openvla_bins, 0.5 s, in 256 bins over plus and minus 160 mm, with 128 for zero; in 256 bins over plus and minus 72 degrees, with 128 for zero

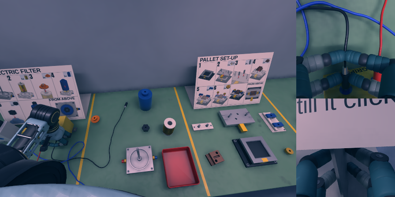R 732 400 136, 98 18 -12, -19 98 -11, 0, tips 18 -8 130, 19 4 131, -19 7 131, -19 -5 131. L -438 212 628, -29 69 66, -95 -12 -28, 0, tips 19 4 110, 19 -7 110, -19 -12 108, -19 11 108. Base. Camera 664, 0 -62 -78

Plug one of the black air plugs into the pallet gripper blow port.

128 129 128 128 128 128 0 128 128 128 128 128 128 128 128 128 128 128 128 127 122 133 128 128 128 0 128 128 128 128 128 128 128 129 127 128 128 128 128 128 128
